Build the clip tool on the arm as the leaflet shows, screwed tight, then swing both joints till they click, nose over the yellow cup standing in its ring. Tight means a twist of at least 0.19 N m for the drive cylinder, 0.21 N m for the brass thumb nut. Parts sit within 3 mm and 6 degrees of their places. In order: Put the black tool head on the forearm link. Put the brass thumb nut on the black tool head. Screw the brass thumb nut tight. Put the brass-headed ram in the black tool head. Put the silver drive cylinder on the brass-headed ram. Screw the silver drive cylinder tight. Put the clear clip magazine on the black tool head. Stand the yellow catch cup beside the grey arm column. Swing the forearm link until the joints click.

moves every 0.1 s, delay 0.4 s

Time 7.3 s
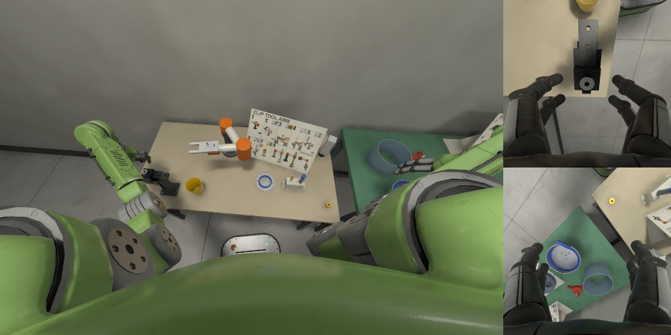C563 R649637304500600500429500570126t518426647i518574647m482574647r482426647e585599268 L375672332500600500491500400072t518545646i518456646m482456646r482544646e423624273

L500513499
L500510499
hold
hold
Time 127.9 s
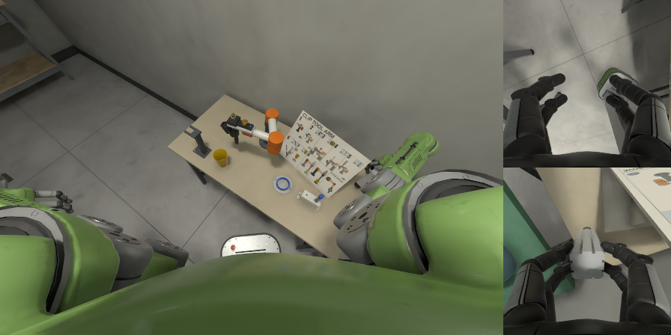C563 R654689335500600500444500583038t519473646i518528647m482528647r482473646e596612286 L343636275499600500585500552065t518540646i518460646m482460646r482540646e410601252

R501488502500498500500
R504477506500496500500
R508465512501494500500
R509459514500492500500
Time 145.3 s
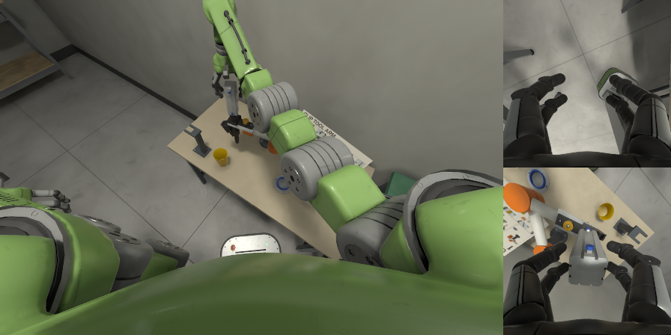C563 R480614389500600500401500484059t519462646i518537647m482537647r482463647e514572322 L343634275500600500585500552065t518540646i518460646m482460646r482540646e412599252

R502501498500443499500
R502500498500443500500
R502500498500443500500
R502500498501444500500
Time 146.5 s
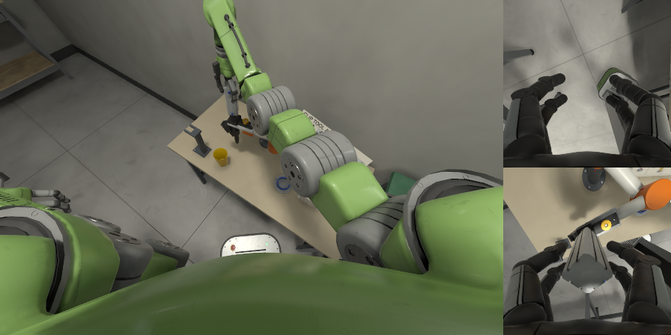C563 R480615390500600500564500424059t519462646i518537647m482537647r482463647e513575323 L343634275500600500585500552065t518540646i518460646m482460646r482540646e412599252

Rm500495500
Rt500505500i500495500m500495500r500505500
Rt500505500i500495500m500495500r500505500
Rt500505500i500495500m500495500r500505500
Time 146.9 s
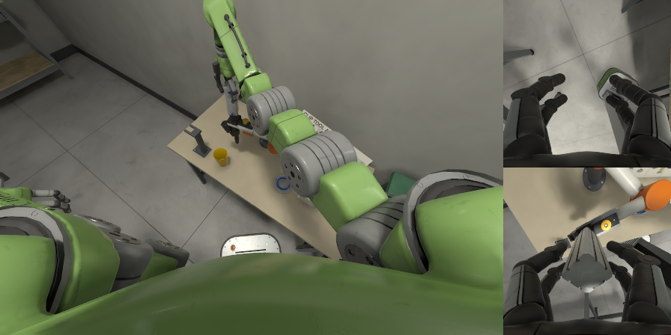C563 R480615389500600500565500424057t519464646i518536647m482536647r482464647e513575323 L343634275500600500585500552065t518540646i518460646m482460646r482540646e412599252

Rt500505500i500495500m500495500r500505500
Rt500505500i500495500m500495500r500505500
Rt500505500i500495500m500495500r500505500
Rt500505500i500495500m500495500r500505500
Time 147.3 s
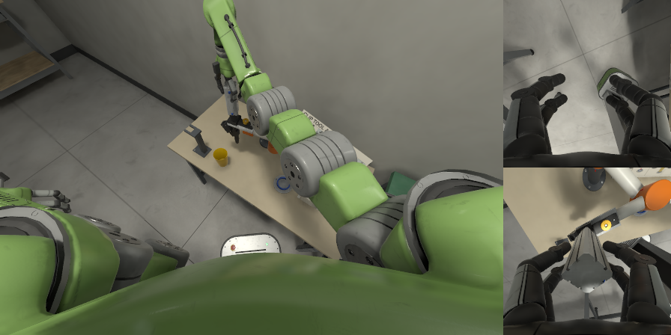C563 R480615389500600500564500424044t519470646i518530647m482530647r482469647e513575323 L343634275500600500585500552065t518540646i518460646m482460646r482540646e412599252

Rt500505500i500495500m500495500r500505500
Rt500499500i500495500m500495500r500505500
Rt500504499i500493498m500493498r500506498
Rt500515494i500480492m500480492r500520492
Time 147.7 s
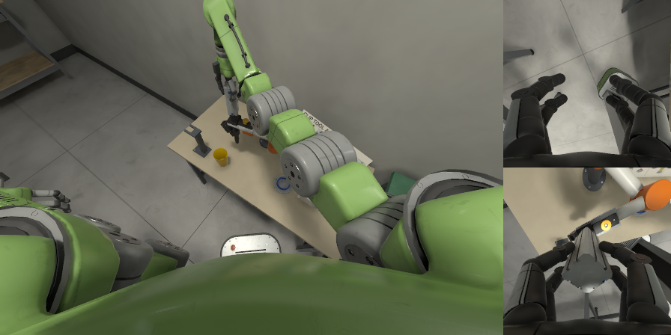C563 R480615389500600500564500423033t519476647i518525647m482525647r482475647e513575323 L343634275500600500585500552065t518540646i518460646m482460646r482540646e412599252

Rt500521492i500473488m500473488r500527488
Rm500475489
Rt499517494r500524490
Rt499518493i500473489m500474489r500526489
Rt499517494i500475490m500476490r500524490
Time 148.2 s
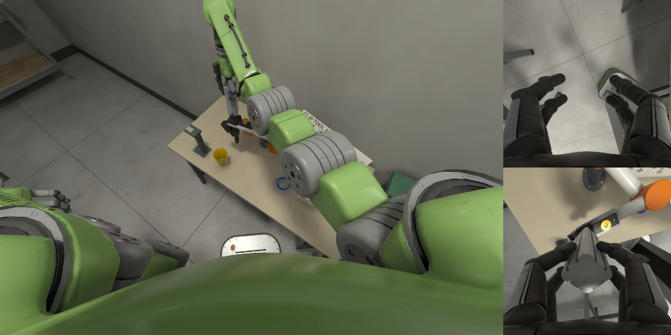C563 R480616389500600500564500423026t519479646i518521646m482520646r482479646e513575323 L343634275500600500585500552065t518540646i518460646m482460646r482540646e412599252

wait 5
R502498497500502500500
R502498497500514500500
R502498498500528500500
R502498497500542501500
R502498497501552501500t499518492i500473488m500474488r500526489
R502499497500556500500t499521491i500470486m500471487r500529487
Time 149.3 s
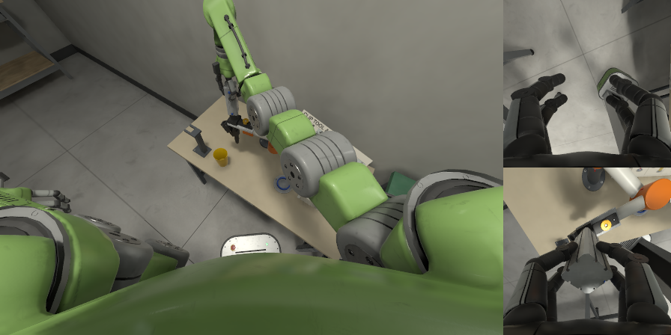C563 R480616389500600500562500422025t519480646i518521646m482520646r482480646e513575322 L343634275500600500585500552065t518540646i518460646m482460646r482540646e412599252

R502498497500557500500t499523489i500467483m500468484r500532484
R502498497500557501500t499524489i500465482m500466483r500534483
R502498497500557501500
R502498497500557500500
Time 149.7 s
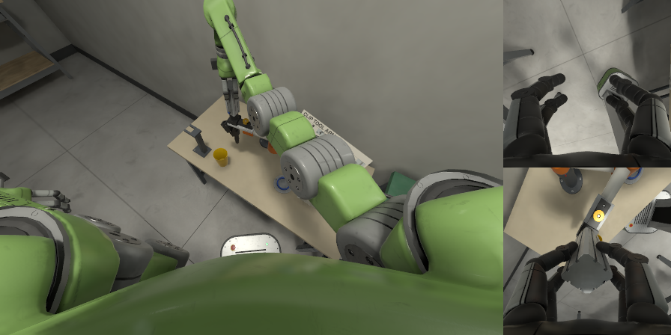C563 R480616389500600501503501400025t519480646i518521646m482520646r482480646e513575322 L343634275500600500585500552065t518540646i518460646m482460646r482540646e412599251

R502498497500557500500
R502498497500557500500
R502498497500557501500
R502498497500557501500
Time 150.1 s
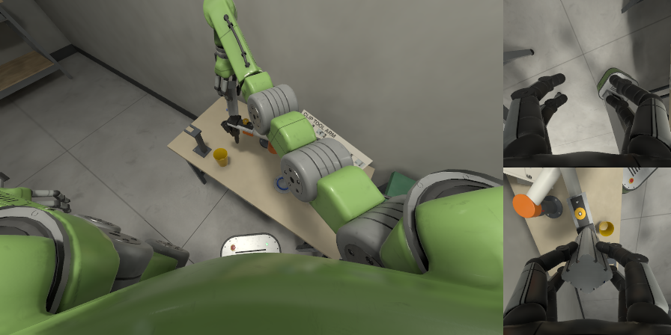C563 R480616389500600500428500430024t519480646i518520646m482520646r482480646e514573322 L343634275500600500585500552065t518540646i518460646m482460646r482540646e412599251

R502498497500557500500
R502498498500557500500
R502498498501557500500
R502498498501557500500
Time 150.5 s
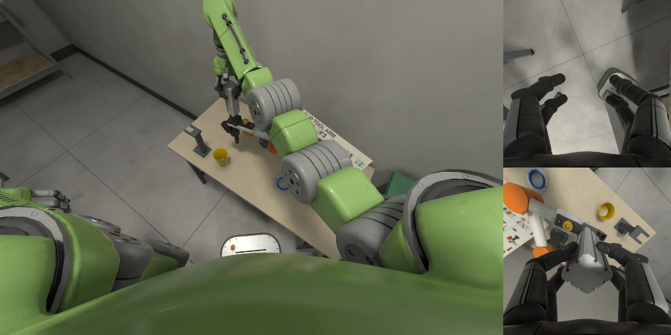C563 R480616389500600500400500506024t519480646i518520646m482520646r482480646e514569321 L343634275500600500585500552065t518540646i518460646m482460646r482540646e412599251

R502498498500557500500
R502498498500557501500
R502498498501556501500
R501498498501556500500
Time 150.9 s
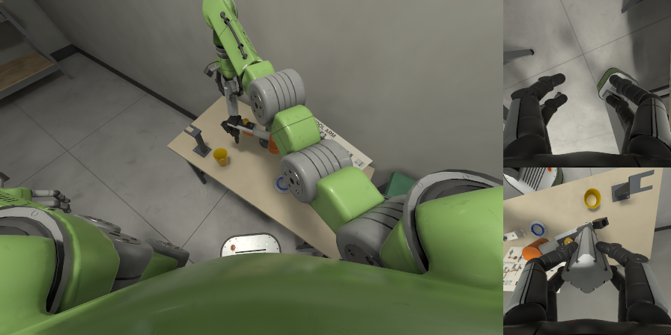C563 R480616389500600500437500578024t519480646i518520646m482520646r482480646e514563320 L343634275500600500585500552065t518540646i518460646m482460646r482540646e412599252

R501498497500557500500
R501498498500558500500
R502498498500557500500
R502498497501557500500
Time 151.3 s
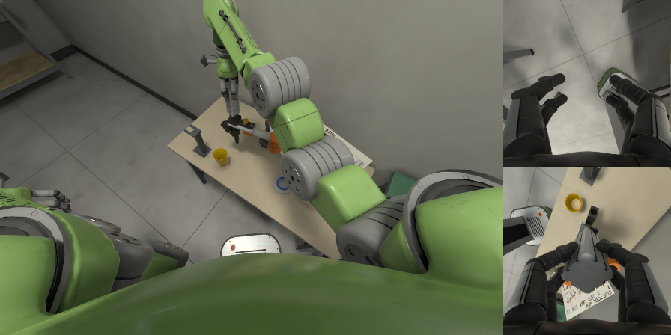C563 R480616389500600500514500599024t519480646i518520646m482520646r482480646e515557319 L343634275500600500585500552065t518540646i518460646m482460646r482540646e412599252

R502498497501555500500
R502498497500548500500
R502498497500537500500
R502498497500521500500
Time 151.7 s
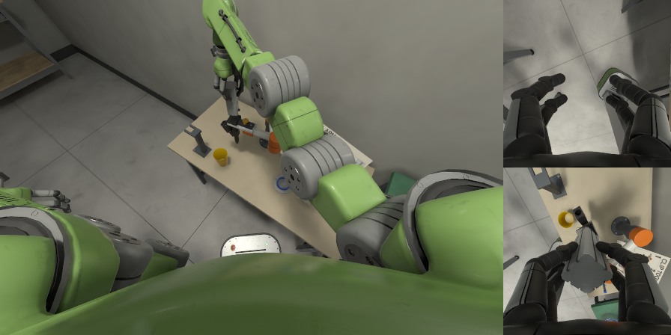C563 R480616389500600500577500564024t519480646i518520646m482520646r482480646e515557320 L343634275500600500585500552065t518540646i518460646m482460646r482540646e412599251

Rt499521491i501469486m501470486r501530486
R502498497500501500500t499516493i501476490m501476490r501523490
Rt499518493i501474489m501475489r501525489
Rt499520491i501470486m501471487r501529487
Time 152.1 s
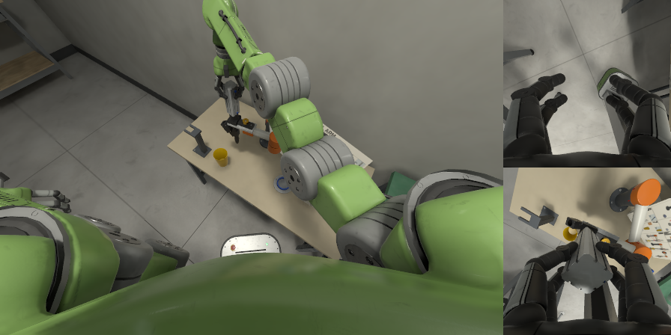C563 R480616389500600500600500497024t519480646i518520646m482520646r482480646e515557319 L343634275500600500585500552065t518540646i518460646m482460646r482540646e412599251

Rt499519492i501472488m501473488r501527488
Rt499517493i501475490m501476490r501523490
Rt499513495i501481493m501482493r501518493
Rt500504498i500493498m500493498r500506498e499504501
Rt500499500i500501500m500501500r500499500
Rt500499500
Rt500499500i500501500m500501500r500499500
Rt500498500i500502500m500502500r500499500
Rt499495500i500505500m500506500r500495500
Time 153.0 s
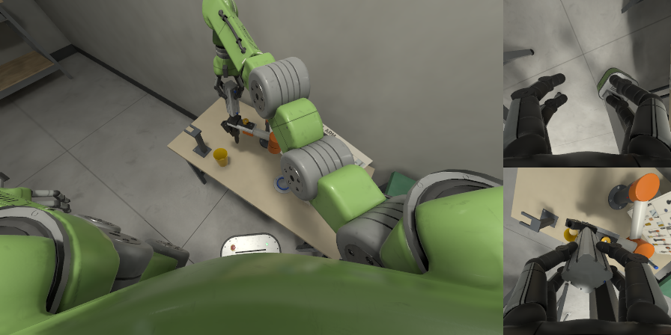C563 R480616389500600500600500494026t519479646i518521646m482520646r482479646e515557319 L343634275500600500585500552065t518540646i518460646m482460646r482540646e412599251

R502499498t499487500i500512500m500514500r500487500
Rt499486500i500516500m500515500r500485500
Rt500491500i500510500m500510500r500489500
Rr500495500
hold
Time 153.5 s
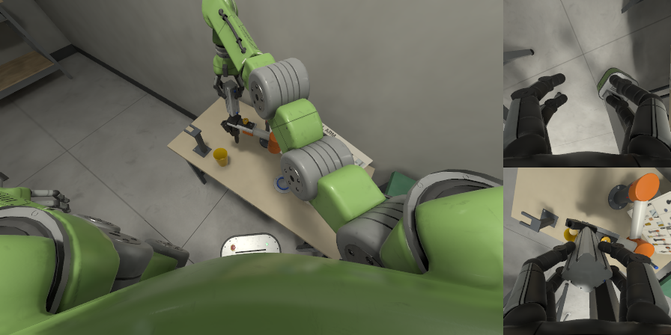C563 R480615389500600500600500494032t520476646i518524646m482523646r482477646e515558319 L343634275500600500585500552065t518540646i518460646m482460646r482540646e412599252

hold
Re500507500
Re499508501
hold
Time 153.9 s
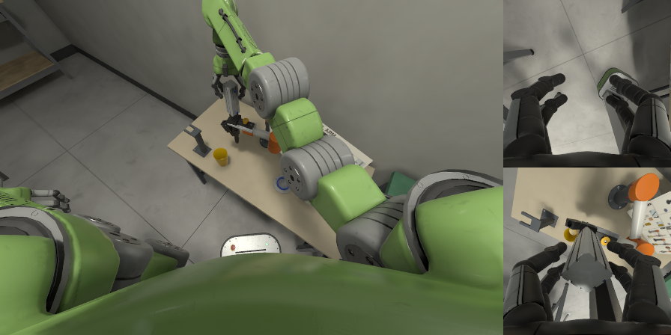C563 R480615389500600500600500494059t519463646i518538646m482537646r482463646e515557320 L343634275500600500585500552065t518540646i518460646m482460646r482540646e412599252

hold
hold
hold
hold
hold
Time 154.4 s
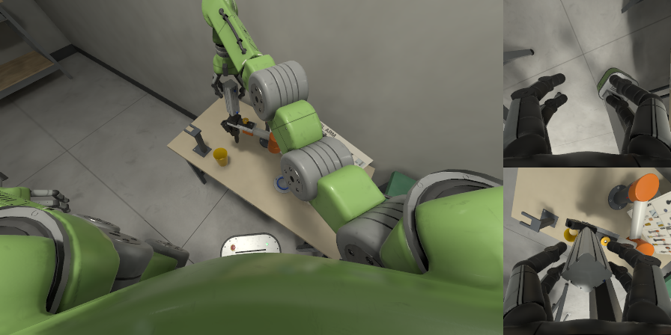C563 R480615389500600500600500494059t519463646i518538646m482537646r482463646e515559320 L343633275500600500585500552065t518540646i518460646m482460646r482540646e412598252

hold
R502500498500498500500
R502500498500487500500
R502499498500474500500
R502499498500461500500
R502499497500452500500
R501499498500448501500
R501499498500447501500
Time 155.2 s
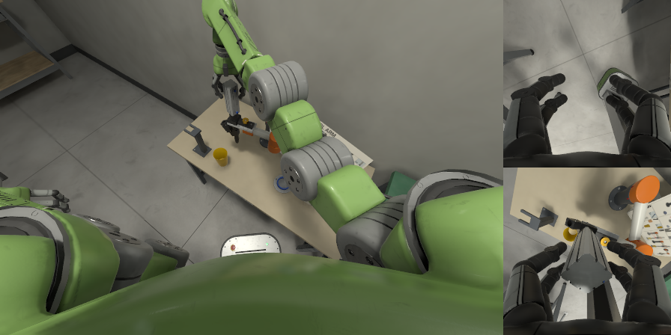C563 R480615389500600500600500497059t519463646i518538646m482537646r482463646e514560320 L343633275500600500585500552065t518540646i518460646m482460646r482540646e412598252

R502500498500447500500
R502500498500448500500
R502499498500448500500
R502499498500447500500
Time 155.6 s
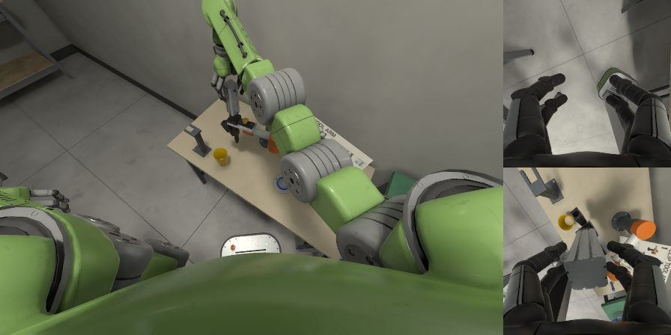C563 R480615389500600500579500562059t519463646i518538646m482537646r482463646e514563320 L343633275500600500585500552065t518540646i518460646m482460646r482540646e412598252

R502500497500447500500
R502499498500447500500
R502499498500447500500
R502498498500447500500
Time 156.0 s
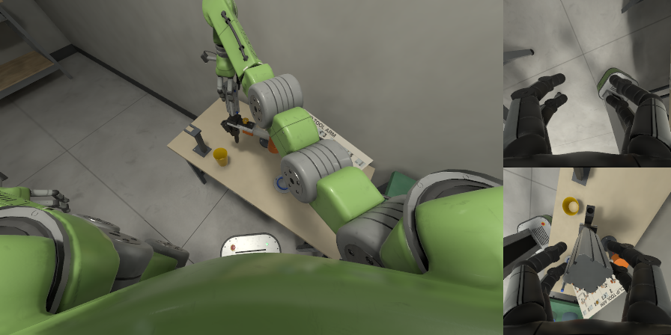C563 R480615389500600500514500599059t519463646i518538646m482537646r482463646e514567321 L343633275500600500585500552065t518540646i518460646m482460646r482540646e412598252

R502499497500447500500
R502499498500447500500
R502500498500448500500
R502499498500447500500
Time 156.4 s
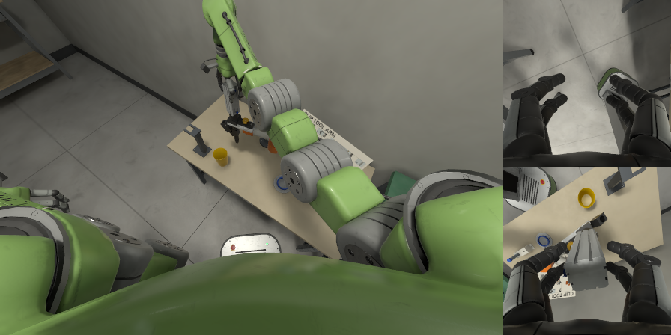C563 R480615389500600500441500580059t519463646i518538646m482537646r482463646e514570321 L343633275500600500585500552065t518540646i518460646m482460646r482540646e412598252

R502499497500447500500
R501499497500447500500
R502499498500447500500
R502499498500448500500
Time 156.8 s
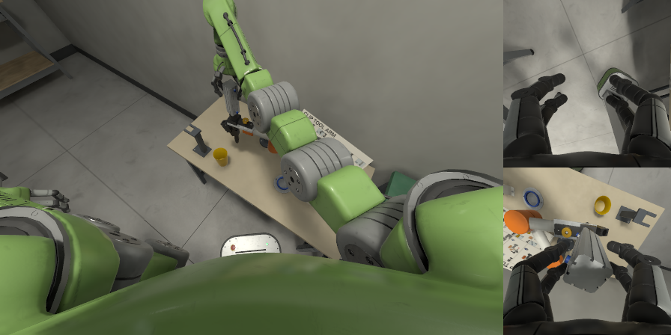C563 R480615389500600500401500516059t519463646i518538646m482537646r482463646e514572322 L343633275500600500585500552065t518540646i518460646m482460646r482540646e412598252

R502499498501447500500
R502499497501448500500
R502499497500456500500
R502499498500466500500
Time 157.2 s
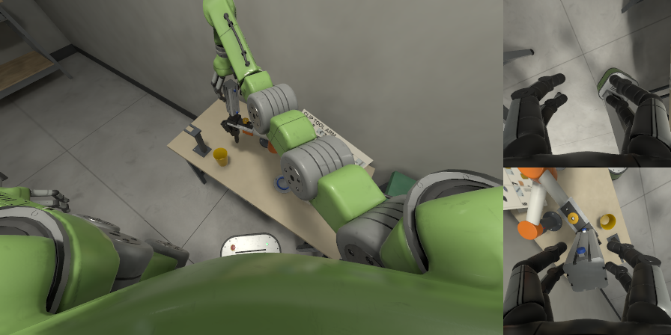C563 R480615389500600500418500443059t519463646i518538646m482537646r482463646e513573322 L343633275500600500585500552065t518540646i518460646m482460646r482540646e412598252

R502499498500480500500
hold
hold
hold
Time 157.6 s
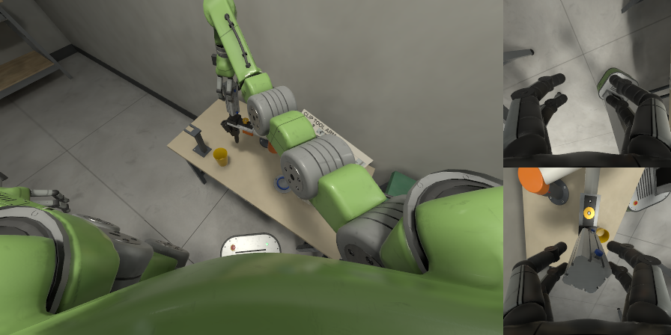C563 R480615389500600500477500403059t519463646i518538646m482537646r482463646e513575322 L343633275500600500585500552065t518540646i518460646m482460646r482540646e412598252

Rt500505500i500495500m500495500r500505500
hold
Ri500495500m500495500
Rt500505500i500495500m500495500r500505500
Ri500495500m500495500
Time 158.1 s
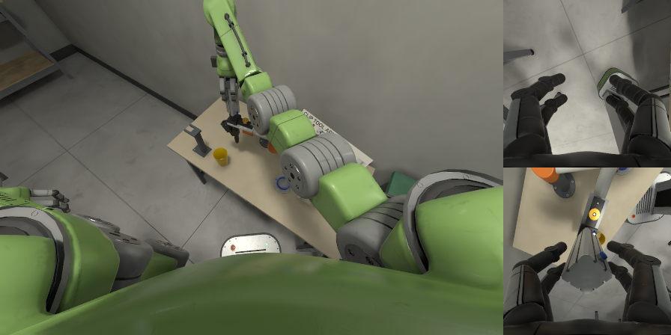C563 R480615389500600500494500400059t519463646i518538646m482537646r482463646e513574323 L343633275500600500585500552065t518540646i518460646m482460646r482540646e412598252

Rt500504500i500495500m500495500r500505500
Rt500504500i500495500m500495500r500504500
Rt500504500i500495500m500495500r500505500
Rt500504500i500495500m500495500r500504500
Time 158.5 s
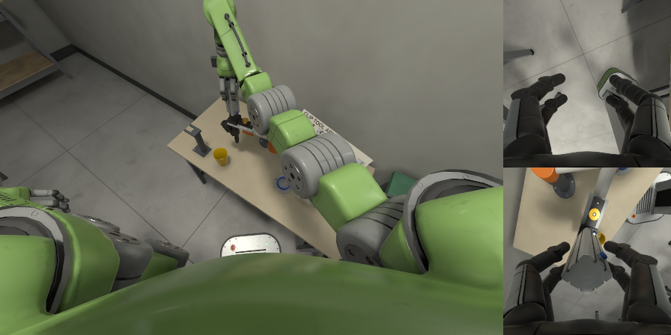C563 R480615389500600500494500400048t519468646i518532647m482532646r482468646e513574323 L343633275500600500585500552065t518540646i518460646m482460646r482540646e412598252

Rt500504500i500495500m500495500r500504500
Rt500504500i500495500m500495500r500504500
Rt500504500i500495500m500500501r500504500
Rt499500500i500499500m500499500r500501500
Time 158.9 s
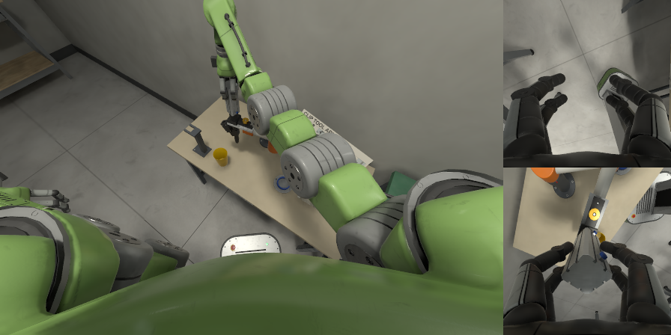C563 R480615389500600500494500400037t519474646i518527647m482526646r482473646e513574323 L343633275500600500585500552065t518540646i518460646m482460646r482540646e412598252

Rt500509497i500486495m500484495r500514496
Rt500517493i500475489m500473488r500525490
Rt500518493i500474488m500473488r500526489
R502498498i500476490
hold
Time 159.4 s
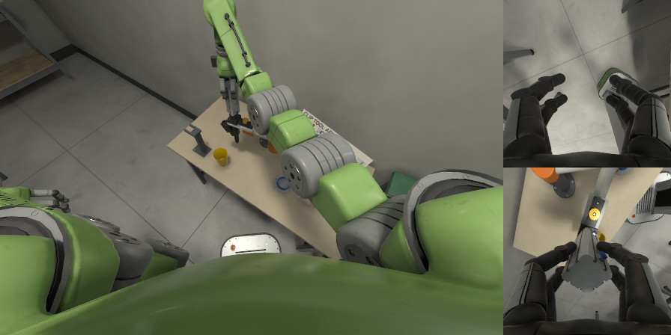C563 R480615389500600500494500400029t518477647i518522647m482523647r482476647e513574323 L343633275500600500585500552065t518540646i518460646m482460646r482540646e412598252

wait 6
R502498497500507500500
R502498497500519500500
R502498498500533500500
R502498497500544500500
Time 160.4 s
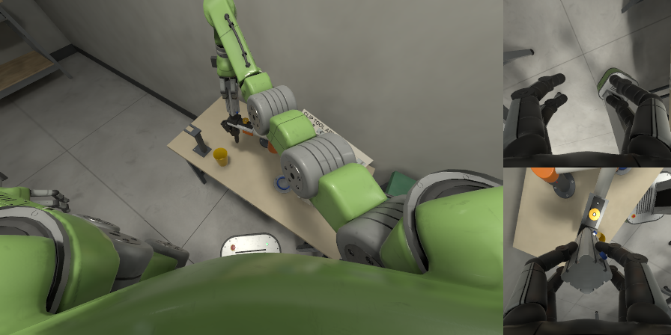C563 R480615389500600500494500400024t519480646i518519646m482520646r482478646e513574322 L343633275500600500585500552065t518540646i518460646m482460646r482540646e412598252

R502498497500550500500t499517493i500475489m500473488r500526489
R502498497500553500500t499520492i500472487m500470486r500530487
R502498497501553501500t499522490i500468484m500467483r500533484
R502498497501553501500t499523489i500467483m500466482r500534483
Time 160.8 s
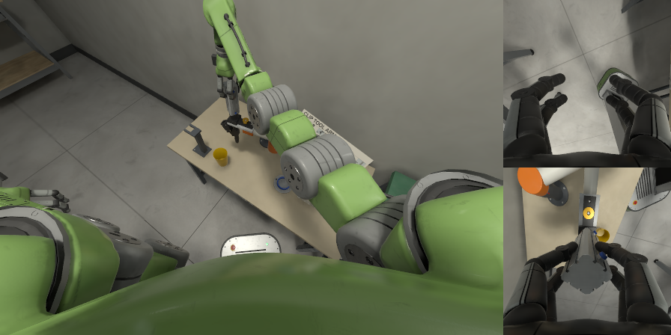C563 R480615389500600500461500408024t519480646i518519646m482520646r482478646e513574322 L343633275500600500585500552065t518540646i518460646m482460646r482540646e412598252

R502498497500553500500
R502498497500552500500t499522490
R502498497500552500500
R502498497500553501500
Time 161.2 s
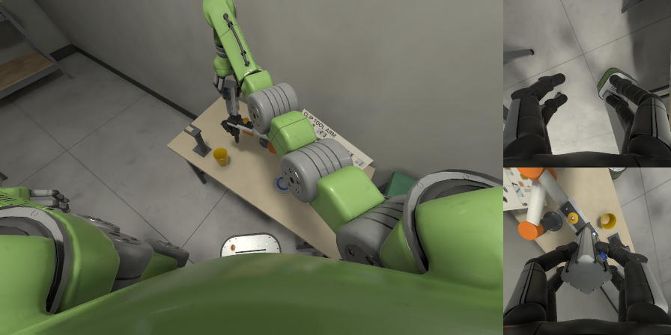C563 R480615389500600501408500461023t519480645i518519646m482520646r482479646e514572321 L343633275500600500585500552065t518540646i518460646m482460646r482540646e412598251

R502498498500553501500
R502498498500553500500
R502498497500552500500
R502498497501552500500
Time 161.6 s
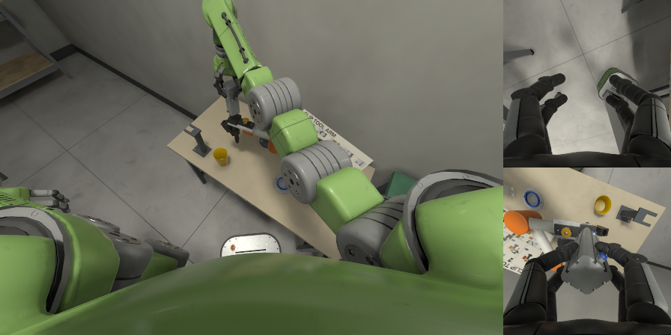C563 R480615389500600500406500535023t519480645i518519646m482520646r482479646e514568321 L343633275500600500585500552065t518540646i518460646m482460646r482540646e412598251

R502498497501553500500
R502498497500553500500
R502498498500553501500
R502498498500553501500
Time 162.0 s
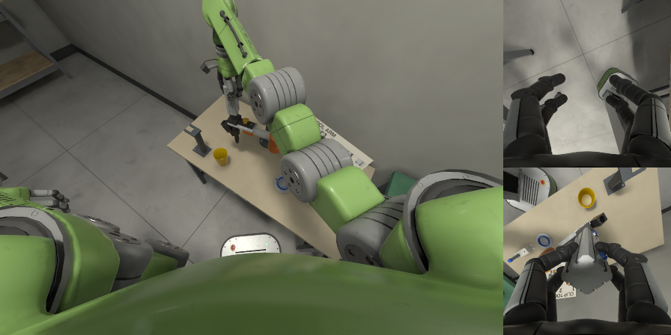C563 R480615389500600500457500590023t519480645i518519646m482520646r482479646e514562320 L343633275500600500585500552065t518540646i518460646m482460646r482540646e412598251

R502498497501553500500
R502498497500552500500
R502498497500552500500
R501498497500553500500
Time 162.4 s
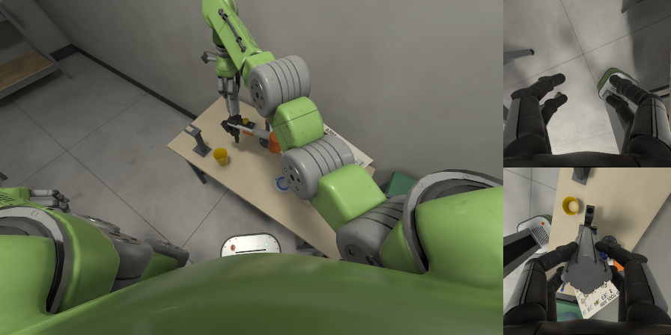C563 R480615389500600500533500595023t519480645i518519646m482520646r482479646e515556319 L343633275500600500585500552065t518540646i518460646m482460646r482540646e412598251

R501498497501548500500
R501498497501540500500
R501498498500527500500
R501498498500513500500
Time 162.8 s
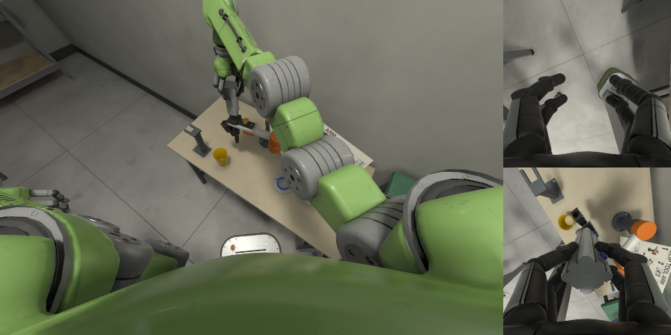C563 R480615389500600500589500546023t519480645i518519646m482520646r482479645e515557319 L343633275500600500585500552065t518540646i518460646m482460646r482540646e412598251

hold
hold
Rt499517493i500474489m500473488r500526489
Rt500506498i500491497m500490497r500509497e500505501
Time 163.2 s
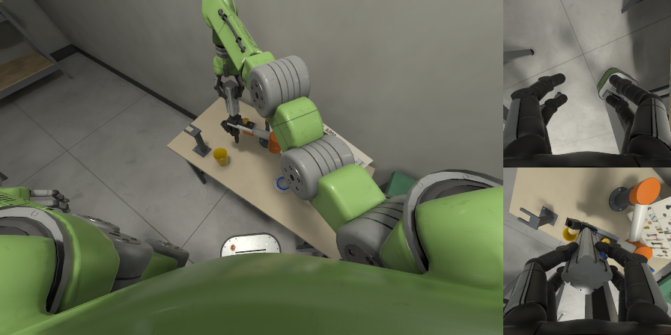C563 R480615389500600500600500497023t519481645i518519646m482520646r482479645e514557319 L343633275500600500585500552065t518540646i518460646m482460646r482540646e412598252

Rt500499500i500501500m500501500r500499500
Rt500499500i500501500m500501500r500499500
Rt500498500i500501500m500501500r500499500
Rt500498500i500501500m500501500r500498500
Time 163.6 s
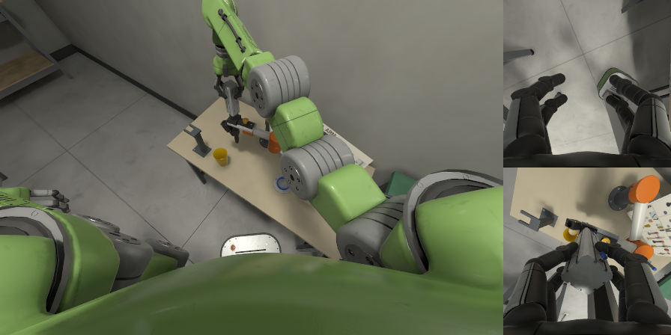C563 R480615389500600500600500496023t519480645i518519646m482520646r482479646e514557319 L343633275500600500585500552065t518540646i518460646m482460646r482540646e412598251

Rt500494500i500506500m500505500r500494500
Rt499487501i500514500m500513500r500487501
Rt499487501i500518500m500516500r500487501
Ri500511500m500510500
Rt500496500i500504500r500496500
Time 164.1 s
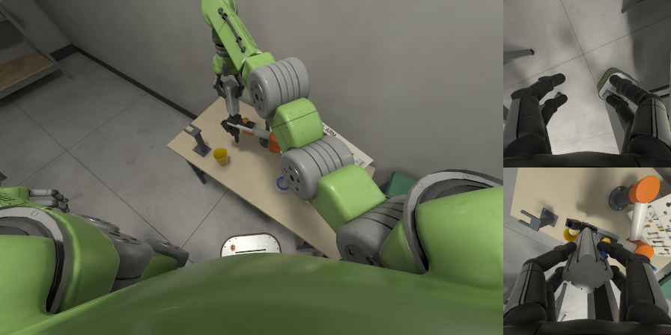C563 R480615389500600500600500496030t519477646i518523646m482524646r482476646e514557320 L343633275500600500585500552065t518540646i518460646m482460646r482540646e412598252

hold
hold
hold
hold
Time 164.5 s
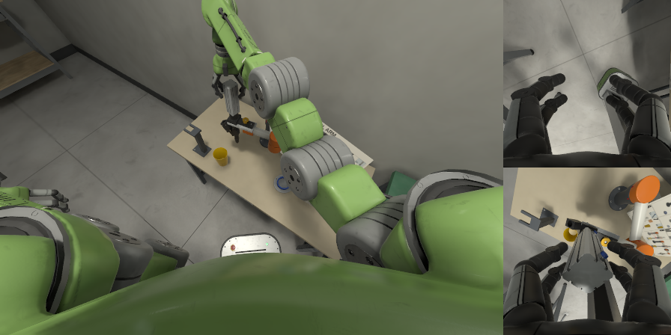C563 R480615389500600500600500496059t518463647i518538646m482538647r482463647e515557320 L343633275500600500585500552065t518540646i518460646m482460646r482540646e412598252

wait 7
R502499498500498501500
R502499498500488500500
R502499498500474500500
R501499497500461500500
R502500497500452500500
R502500498500448500500
R502500498500447500500
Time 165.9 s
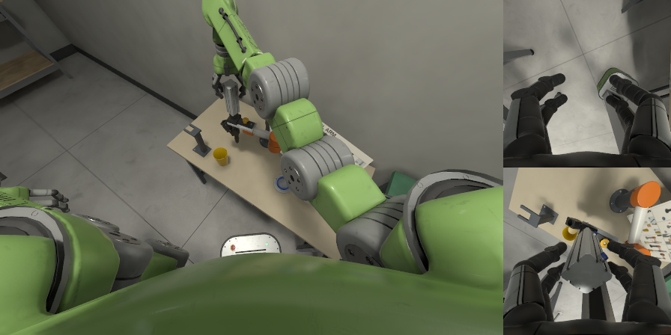C563 R480615389500600500600500508059t519463647i518538647m482538647r482462647e515558320 L343633275500600500585500552065t518540646i518460646m482460646r482540646e412598252

R502499498500447500500
R502499498500447500500
R502500498500447500500
R502500498500447500500
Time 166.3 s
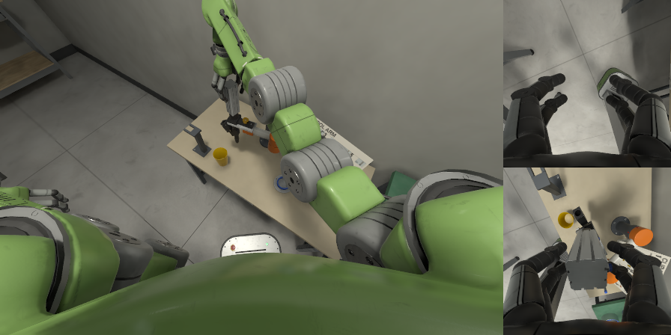C563 R480615389500600500571500570059t519463647i518538647m482538647r482462647e514562320 L343633275500600500585500552065t518540646i518460646m482460646r482540646e412598252

R502499498500448500500
R502499498500448500500
R502499498500447500500
R502499497500447500500
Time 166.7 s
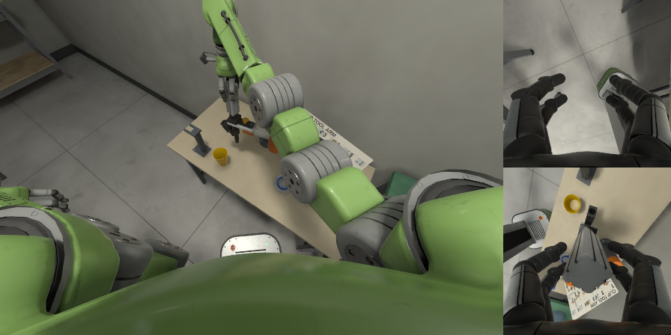C563 R480615389500600501501499600059t519463647i518538647m482538647r482462647e514566320 L343633275500600500585500552065t518540646i518460646m482460646r482540646e412598252

R501499498500447500500
R501500498500447499500
R502499498500447500500
R502499497500447500500
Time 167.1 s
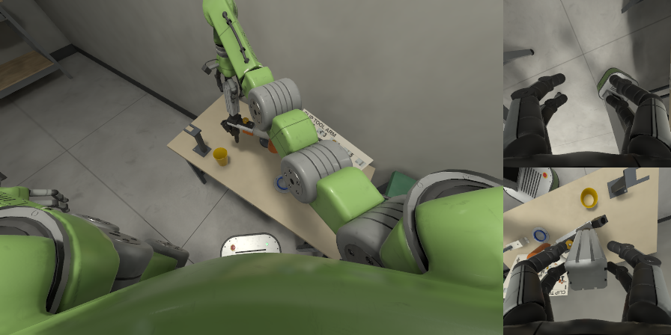C563 R480615389500600500431499573059t519463647i518538647m482538647r482462647e514569321 L343633275500600500585500552065t518540646i518460646m482460646r482540646e412598252

R502499498500447500500
R502499498500448500500
R502499497500448500500
R502499497500447500500
